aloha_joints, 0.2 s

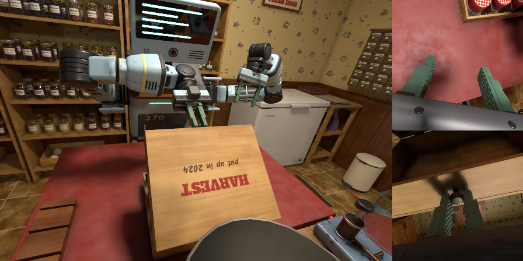R joints 151 14 -93 108 -129 91 -85, 575 2 248, 91 0 -41, 1 100 0, 17. L joints 137 68 -53 124 -65 99 -136, 394 265 250, 34 -33 -88, -39 -90 18, 60. Torso joints 313. Base. Camera 1010 -186 468, -83 34 -45, 33 94 11
[2.393, 1.182, -0.930, 2.158, -1.132, 1.737, -2.372, 0.55, 2.640, 0.251, -1.615, 1.893, -2.244, 1.584, -1.485, 0.16, 0.313, 0.000, 0.000, 0.000]

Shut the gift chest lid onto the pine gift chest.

[2.393, 1.181, -0.930, 2.159, -1.132, 1.737, -2.371, 0.55, 2.629, 0.251, -1.621, 1.954, -2.240, 1.621, -1.438, 0.00, 0.313, 0.000, 0.000, 0.000]
